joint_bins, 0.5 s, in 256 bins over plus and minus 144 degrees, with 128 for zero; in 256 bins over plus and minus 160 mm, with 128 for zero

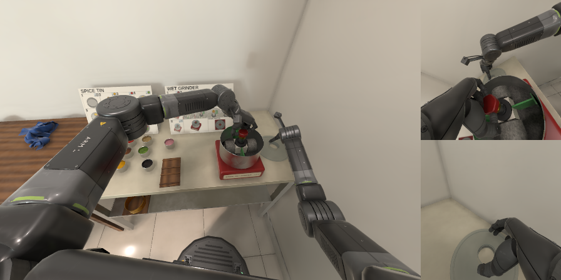R joints 37 13 -13 68 -7 -66 78, 659 -303 87, 39 24 -89, 51 -86 -1, 76, tips 15 1 125, 24 92 126, 6 92 126, -10 40 66, -22 39 60. L joints 87 12 -92 70 95 -50 -12, 537 -81 215, 0 0 -100, -37 93 0, 22, tips 17 -21 107, 17 -73 107, 6 -43 65, -10 -41 57, -21 -41 52. Torso joints 390. Base. Head 7 47. Camera 73 9 662, 68 8 -73, 12 -99 0

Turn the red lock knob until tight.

128 128 128 128 128 128 128 201 128 128 128 128 128 128 128 128 128 128 128 128 128 128 128 125 115 138 99 141 104 79 21 128 128 128 128 128 128 128 127 126 127 127 127 128 127 127 128 128 128 128 128 128
